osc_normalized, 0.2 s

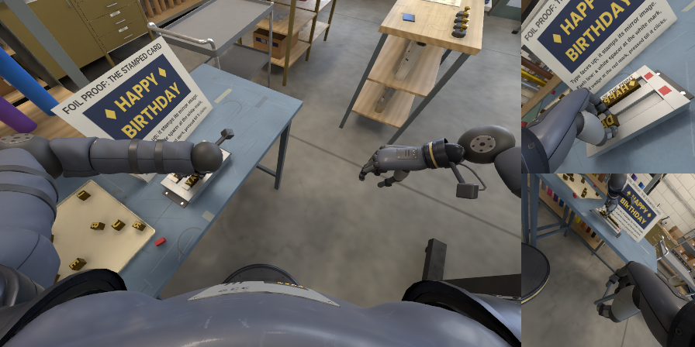R 399 -301 122, 2 5 -100, 34 94 5, 21, tips 15 22 125, 15 72 126, 7 43 74, -10 40 66, -21 39 59. L 449 224 49, 3 4 -100, -49 -87 -5, 10, tips 15 -30 124, 15 -64 125, 7 -45 63, -10 -43 56, -22 -42 51. Base. Camera 118 2 601, 52 2 -85, 3 -100 0

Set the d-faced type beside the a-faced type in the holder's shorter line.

[0.000, 0.000, 0.000, 0.000, 0.000, 0.000, 0.56, 0.000, 0.000, 0.000, 0.000, 0.000, 0.000, 0.000, 0.000, 0.000, 0.000, 0.000, 0.000, 0.000, 0.000, 0.000, 0.000, 0.000, 0.000, 0.000, 0.000, 0.000, 1.00, -0.009, 0.088, 0.027, -0.012, -0.086, 0.028, 0.000, 0.000, 0.000, 0.000, 0.000, 0.000, 0.000, 0.000, 0.000, 0.000, 0.000, 0.000]
